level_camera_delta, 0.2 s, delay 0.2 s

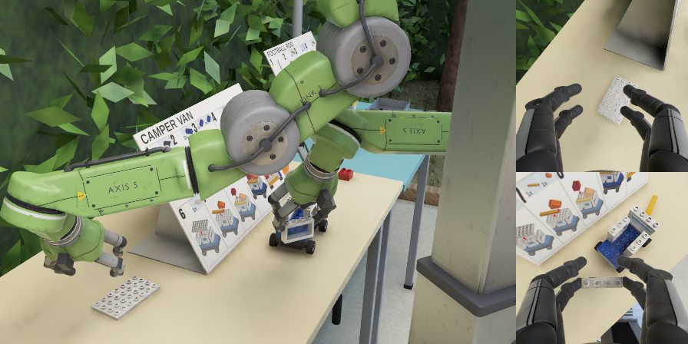R 74 520 977, -23 85 48, 90 0 43, 43, tips 18 -29 147, 18 29 147, -18 36 147, -18 -36 147. L -280 534 831, 4 77 63, 100 -1 -6, 60, tips 18 38 147, 18 -38 147, -18 -38 147, -18 38 147. Base. Camera 629, 0 40 92, 100 0 0

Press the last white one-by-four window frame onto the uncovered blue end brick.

R499479522500535499501t500500500i500500500m500457485r500542484 L500500500500500500501t500500500i500499500m500501500r500500500 B500500500
